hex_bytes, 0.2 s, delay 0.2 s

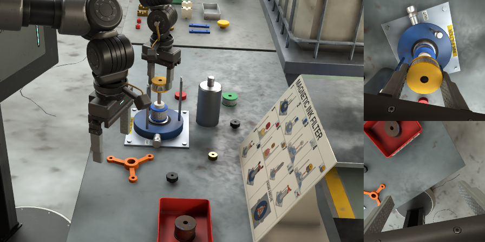R -117 663 967, 0 100 0, -38 0 -92, 110. L -26 778 1467, 0 100 0, -86 0 51, 53. Base. Camera 947, 3 53 85, 100 -5 0

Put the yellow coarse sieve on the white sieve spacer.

8008008008008008000008008078D78008008009C2800800800
